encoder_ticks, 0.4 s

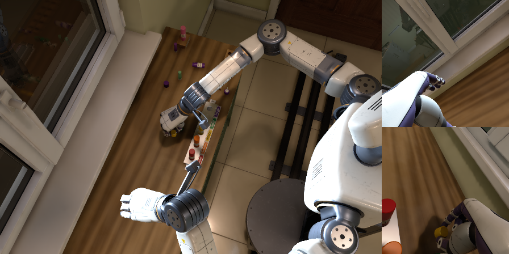R joints 83 29 -102 85 71 -39 22, 622 -42 818, 0 0 -100, 72 69 0, 8, tips 15 30 124, 16 60 125, 7 44 70, -10 40 62, -21 40 56. L joints 95 59 -56 104 76 -100 39, 539 307 1171, 0 0 -100, -100 0 0, 96, tips 15 12 123, 21 -106 124, 4 -106 125, -13 -107 122, -28 -104 102. Torso joints 641. Base. Camera 380 467 2144, 13 -38 -92, -94 -33 1
2992,2381,891,3019,2859,1604,2294,8,15,30,124,16,60,125,7,44,70,-10,40,62,-21,40,56,3134,2714,1414,3229,2913,910,2495,96,15,12,123,21,-106,124,4,-106,125,-13,-107,122,-28,-104,102,641,0,0,2048

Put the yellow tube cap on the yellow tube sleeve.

3058,2546,894,3297,2765,1525,2468,0,17,46,119,18,45,119,7,44,66,-10,41,58,-21,40,53,3138,2712,1414,3224,2914,907,2492,96,15,12,123,21,-106,124,4,-106,125,-13,-107,122,-28,-104,102,638,0,0,2048
